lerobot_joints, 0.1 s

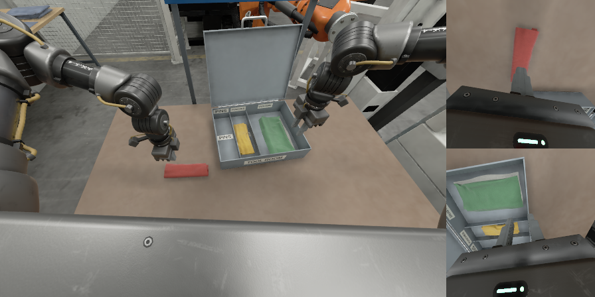R joints 111 36 -118 111 -69 10 56, 500 -269 1041, 0 1 -100, -96 -29 -1, 30. L joints 101 29 -117 130 -67 -6 97, 397 207 971, 0 0 -100, 100 0 0, 0. Torso joints 812. Base. Head 2 58. Camera 119 -1 1494, 53 2 -85, 4 -100 0
{"right_j1.pos": 110.7, "right_j2.pos": 36.0, "right_j3.pos": -117.6, "right_j4.pos": 110.5, "right_j5.pos": -69.5, "right_j6.pos": 10.2, "right_j7.pos": 55.8, "right_grip.pos": 27, "left_j1.pos": 101.2, "left_j2.pos": 29.4, "left_j3.pos": -117.5, "left_j4.pos": 129.8, "left_j5.pos": -66.9, "left_j6.pos": -6.2, "left_j7.pos": 97.0, "left_grip.pos": 0, "t1.pos": 812.4, "forward.pos": 0.0, "left.pos": 0.0, "turn_left.pos": 0.0, "pan.pos": 2.1, "tilt.pos": 58.0}

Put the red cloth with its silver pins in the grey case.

{"right_j1.pos": 110.6, "right_j2.pos": 36.3, "right_j3.pos": -117.7, "right_j4.pos": 110.6, "right_j5.pos": -69.4, "right_j6.pos": 10.2, "right_j7.pos": 55.5, "right_grip.pos": 27, "left_j1.pos": 101.2, "left_j2.pos": 29.1, "left_j3.pos": -117.5, "left_j4.pos": 129.9, "left_j5.pos": -67.0, "left_j6.pos": -6.2, "left_j7.pos": 97.4, "left_grip.pos": 0, "t1.pos": 812.4, "forward.pos": 0.1, "left.pos": 0.0, "turn_left.pos": 3.1, "pan.pos": 2.2, "tilt.pos": 58.1}
